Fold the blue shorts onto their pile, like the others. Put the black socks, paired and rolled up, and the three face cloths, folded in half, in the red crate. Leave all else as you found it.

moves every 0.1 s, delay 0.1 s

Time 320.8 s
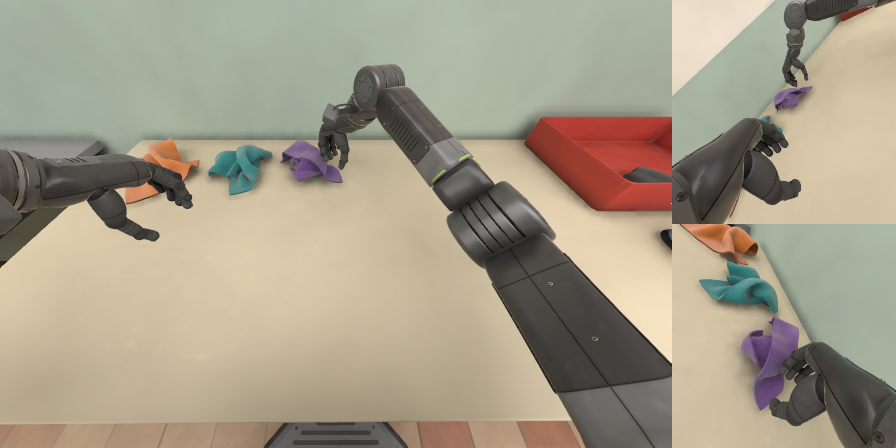C550 R500586380500600500434500575038t515521624i521573625m504574625r487574621l472575610e556560299 L434565310508598515457517411051t515486624i521421625m504421625r488420622l473418609e366561241 E500534

hold
hold
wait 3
R503498498
hold
R502499499
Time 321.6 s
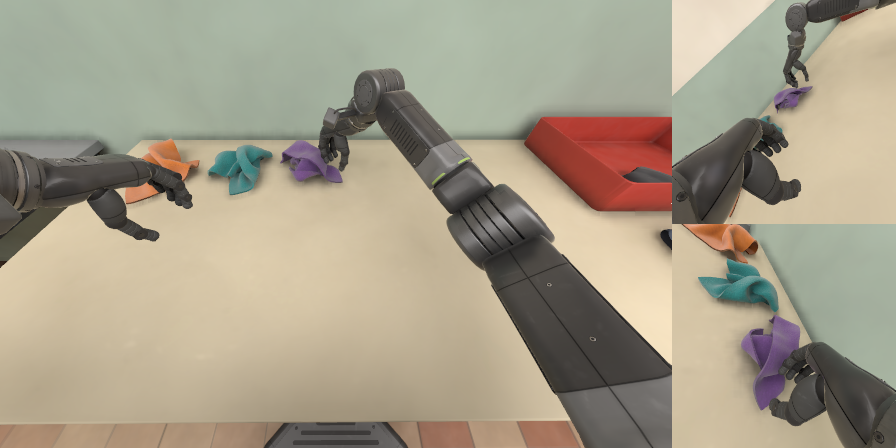C550 R500586380500600500434500575038t515521624i521573625m504574625r487574621l472575610e557560299 L434565311508598515457517411051t515486624i521421625m504421625r488420622l473418609e366561241 E500534

hold
R501499499500499500500
hold
R501500498500500500500
R501505499500502500500
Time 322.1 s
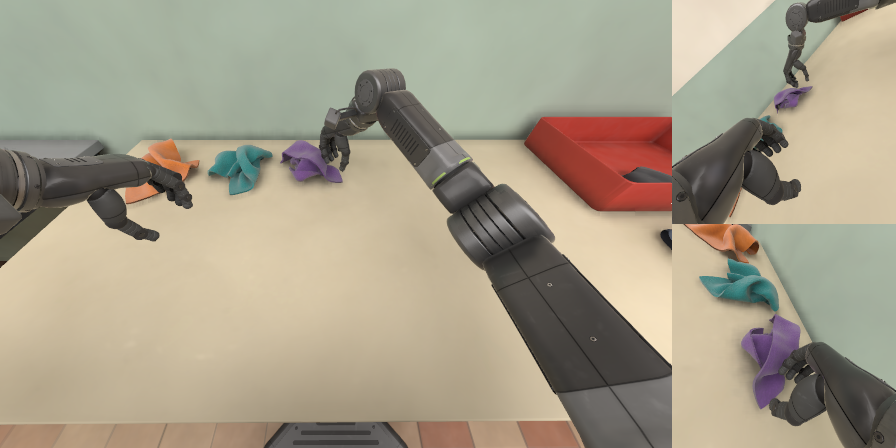C550 R500586380500600500433500575038t515521624i521573625m504574625r487574621l472575610e557560299 L434565311508598515457517411051t515486624i521421625m504421625r488420622l473418609e366561241 E500534

R502511499500504500500
R502514499500504500500
R501514499500504500500
R501513499500504500500
R501512499500503500500
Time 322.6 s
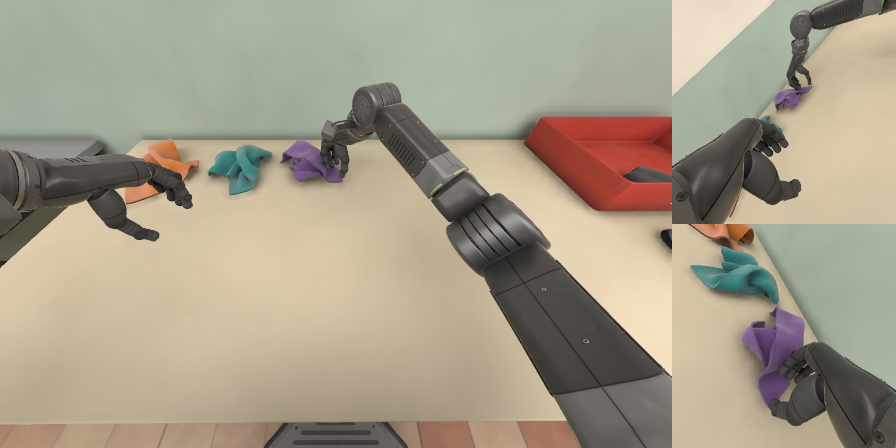C550 R501593380500600500439500579038t515521624i521573625m504574625r487574621l472575610e558565298 L434565311508598515457517411051t515486624i521421625m504421625r488420622l473418609e366561241 E500534

R501507499
R501505499
R502504499
R502503499i500501500
hold
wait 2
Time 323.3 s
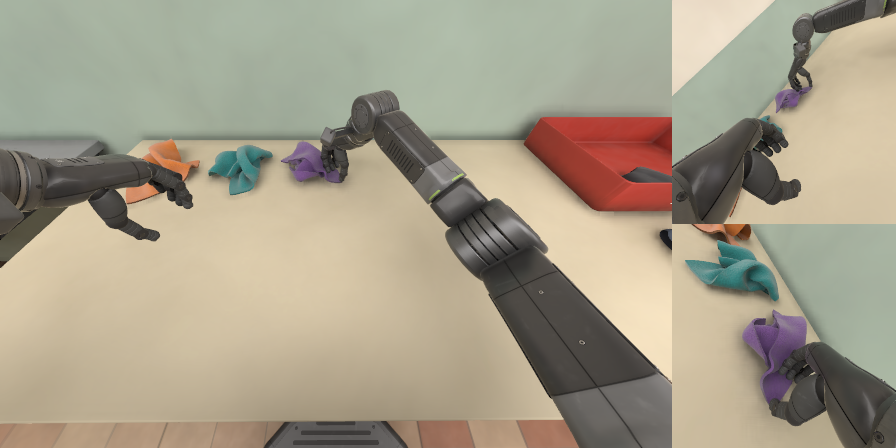C550 R501595380499600500440499580038t515521624i521573626m504573625r487574621l472575610e558566299 L434565311508598515457517411051t515486624i521421625m504421625r488420622l473418609e366561241 E500534

Rm500501501
Ri500502501
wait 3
Rt500504500i500496500m500496500r500496500l500498500
R502503498t500505500i500494500m500495500r500495500l500497500
Rm500495500l500496500
Rt500504500i500494500m500495500r500495500l500496500
Rt500504500i500494500m500495500r500495500l500496500
Rt500504500i500494500m500495500l500495500
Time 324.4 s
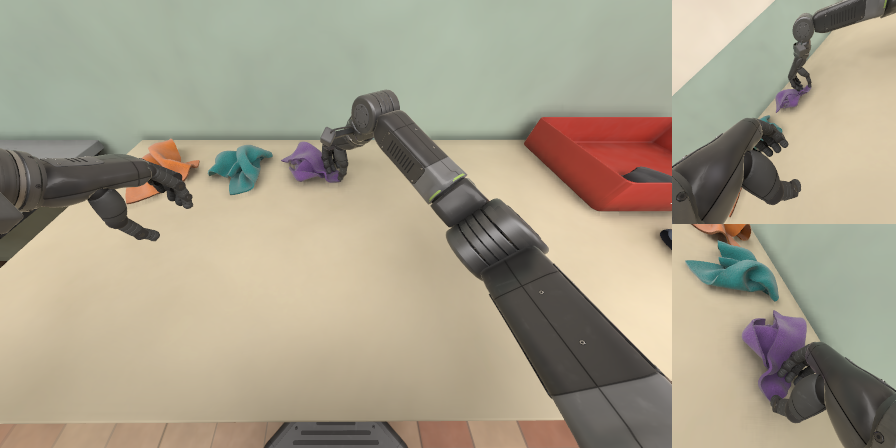C550 R501594380499600501440499580024t515527624i521566626m504566625r487566621l472570610e558566298 L434565311508598515457517411051t515486624i521421625m504421625r488420622l473418609e366561241 E500534

Rt500504500i500493500m500495500r500495500l500495500
Rt500504500i500493499m500495500r500495500l500494499
R502503498t500504500i500493499m500495500l500494499
Rt500504500i500493499m500495500r500495500l500494500
Rt500504500i500495500m500495500r500495500l500495500
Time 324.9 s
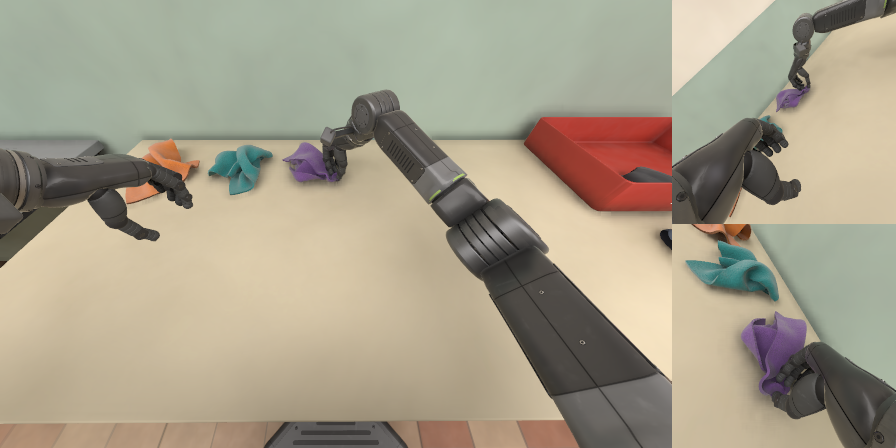C550 R501595380500600500440499580011t515532624i521558625m504559625r487560621l472562609e558566298 L434565311508598515457517411051t515486624i521421625m504421625r488420622l473418609e366561241 E500534

Rt500504500i500495500m500495500r500495500l500495500
Rt500505500i500495500m500495500r500495500l500495500
Rt500505500i500494500m500495500r500495500l500495500
Rt500506500i500494499m500495500r500495500l501495500
Rt500507499i500493498m500494499r500495500l501495500
